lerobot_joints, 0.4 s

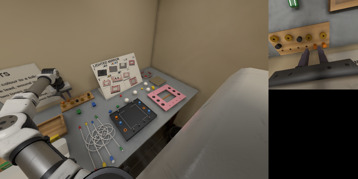R joints -31 98 98 56 84 79 152, 947 46 73, 18 1 -98, -7 100 0, 29. Torso joints 572. Base. Head -38 40. Camera 237 -52 573, 60 -47 -65, -62 -79 0
{"j1.pos": -31.4, "j2.pos": 97.9, "j3.pos": 97.7, "j4.pos": 55.8, "j5.pos": 83.9, "j6.pos": 79.0, "j7.pos": 151.9, "grip.pos": 26, "t1.pos": 572.4, "forward.pos": 0.0, "left.pos": 0.0, "turn_left.pos": 0.0, "pan.pos": -38.1, "tilt.pos": 40.4}

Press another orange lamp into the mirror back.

{"j1.pos": -28.7, "j2.pos": 96.7, "j3.pos": 98.1, "j4.pos": 49.7, "j5.pos": 84.3, "j6.pos": 78.4, "j7.pos": 155.3, "grip.pos": 26, "t1.pos": 572.4, "forward.pos": -0.1, "left.pos": 0.0, "turn_left.pos": 0.0, "pan.pos": -38.1, "tilt.pos": 40.4}
